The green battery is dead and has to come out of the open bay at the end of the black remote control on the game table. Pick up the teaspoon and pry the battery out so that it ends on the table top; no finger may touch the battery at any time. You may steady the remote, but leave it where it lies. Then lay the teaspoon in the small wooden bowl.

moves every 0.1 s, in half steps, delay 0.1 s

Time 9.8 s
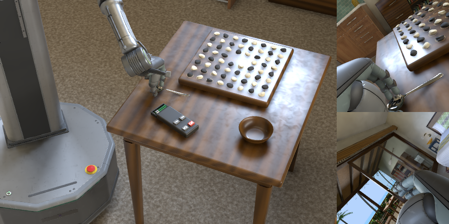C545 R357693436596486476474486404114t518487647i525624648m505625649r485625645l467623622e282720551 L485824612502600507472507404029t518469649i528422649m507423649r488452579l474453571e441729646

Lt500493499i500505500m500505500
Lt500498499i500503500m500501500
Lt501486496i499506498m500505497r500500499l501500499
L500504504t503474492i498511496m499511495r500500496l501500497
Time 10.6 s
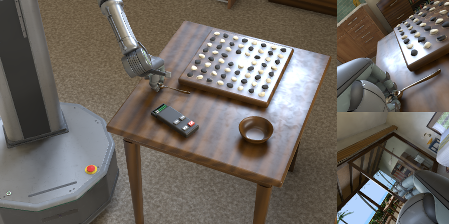C545 R358693436596486476474486404114t518487647i525624648m505625649r485625645l467623622e282720551 L485825612502600508473508404000t519450644i527432647m507433646r488453574l475453567e442729645

Li498513495r500500497l500500497
Lt501479492i497514495m499512495r500499497l500500497
hold
Lt502478491m499513495r500499497l500499497
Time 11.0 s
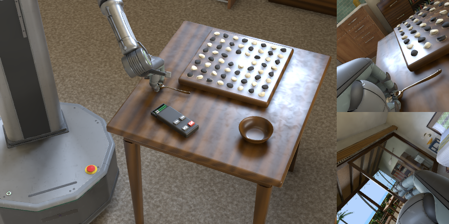C545 R358693436596486476474486404114t518487647i525624648m505625649r485625645l467623622e282720551 L485824612502600508473509404000t519451645i527433648m508433647r489452570l475453564e442729645

hold
L499498503t502477490i498515494m499513494r499499498
L499490503l500499499
L499480503
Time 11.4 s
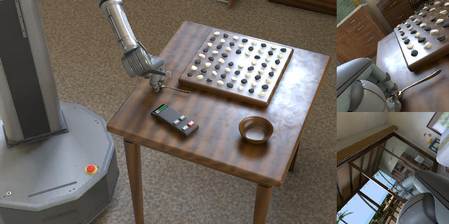C545 R358693436596486476474486404114t518487647i525624648m505625649r485625645l467623622e282720551 L485824612502600508473509404000t519451645i527433648m508434648r488451568l474452561e442729645

L501468502r500498499l500499499
L501454502
L499438503
L499440503
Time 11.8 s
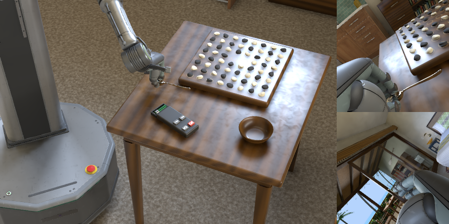C545 R358693436596486476474486404114t518487647i525624648m505625649r485625645l467623622e282720551 L485818612502600508473508404000t519451645i527434648m508434648r488449567l474451560e441729648

hold
L501482502
hold
L500498500
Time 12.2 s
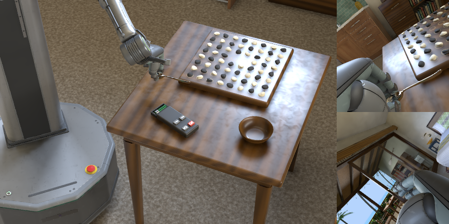C545 R358693436596486476474486404114t518487647i525624648m505625649r485625645l467623622e282720551 L485812612502600508473508404000t519451645i527434648m508434648r488449567l474451560e440728651

hold
L497496502499500503500
L489480502494496513500
L480462502487490526500
L472454500484486537500
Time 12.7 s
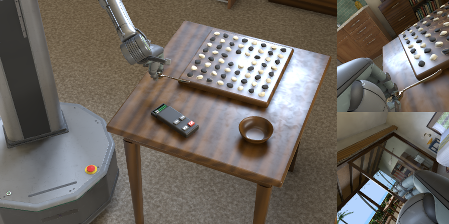C545 R358693436596486476474486404114t518487647i525624648m505625649r485625645l467623622e282720551 L484811612500600507473507404000t519451645i527434648m508434648r488449567l474451560e440728652

L468456497482486540500
L467466496483484542500
L467472491481484543500t502477490m498514493
L468478488480482541500
